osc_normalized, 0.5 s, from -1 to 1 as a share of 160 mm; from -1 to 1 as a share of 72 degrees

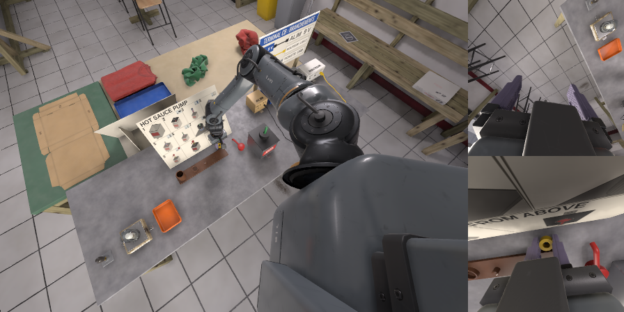R 347 -504 833, 0 0 -100, -69 -72 0, 26. L 424 358 1284, 0 0 -100, 0 -100 0, 94. Base. Head -79 66. Camera 171 -59 1717, 8 -40 -91, -98 -19 0

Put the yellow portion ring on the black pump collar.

[-0.109, -0.017, 0.239, 0.000, -0.002, 0.010, 1.00, 0.000, 0.000, 0.000, 0.000, 0.000, 0.000, -1.00, 0.000, 0.000, 0.000, 0.000, 0.000]
